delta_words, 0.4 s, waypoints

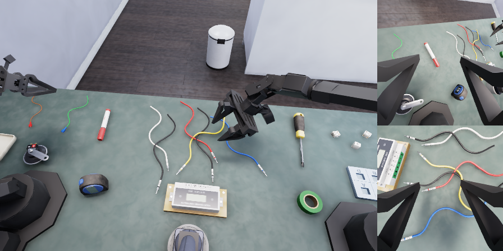R 95 525 373, -59 80 -14, -18 3 98, 66. L -384 405 420, 58 72 38, 78 -37 -51, 66. Camera 627, 1 80 60, 100 -1 0

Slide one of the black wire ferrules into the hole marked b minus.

R left 1 near 4 ccw 2 close 14 L right 4 down 1 near 2 tipaway 1 cw 2 close 8
